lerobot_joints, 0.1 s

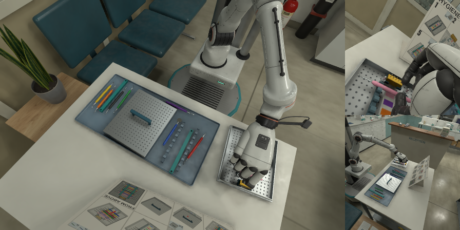R joints -32 18 95 -61 33 61, 713 324 33, 27 4 -96, 96 3 27, 9, tips 24 44 154, 25 89 156, 9 61 97, -14 59 84, -31 58 76. Torso joints 256. Base. Camera 944 122 682, -43 -18 -88, -45 89 4
{"j1.pos": -32.2, "j2.pos": 17.6, "j3.pos": 95.1, "j4.pos": -60.9, "j5.pos": 32.9, "j6.pos": 61.1, "grip.pos": 7, "thumb_x.pos": 24.5, "thumb_y.pos": 44.3, "thumb_z.pos": 154.4, "index_x.pos": 25.1, "index_y.pos": 88.7, "index_z.pos": 156.3, "middle_x.pos": 9.2, "middle_y.pos": 61.2, "middle_z.pos": 96.8, "ring_x.pos": -14.0, "ring_y.pos": 58.5, "ring_z.pos": 84.1, "little_x.pos": -31.1, "little_y.pos": 57.7, "little_z.pos": 76.0, "t1.pos": 255.6, "forward.pos": 0.0, "left.pos": 0.0, "turn_left.pos": 0.0}

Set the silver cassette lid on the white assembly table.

{"j1.pos": -32.1, "j2.pos": 15.2, "j3.pos": 91.5, "j4.pos": -54.7, "j5.pos": 37.3, "j6.pos": 51.2, "grip.pos": 7, "thumb_x.pos": 24.5, "thumb_y.pos": 44.1, "thumb_z.pos": 154.1, "index_x.pos": 25.1, "index_y.pos": 89.6, "index_z.pos": 156.3, "middle_x.pos": 9.2, "middle_y.pos": 61.8, "middle_z.pos": 104.1, "ring_x.pos": -14.0, "ring_y.pos": 57.3, "ring_z.pos": 90.7, "little_x.pos": -30.4, "little_y.pos": 56.5, "little_z.pos": 80.7, "t1.pos": 255.7, "forward.pos": 0.0, "left.pos": 0.0, "turn_left.pos": 0.0}
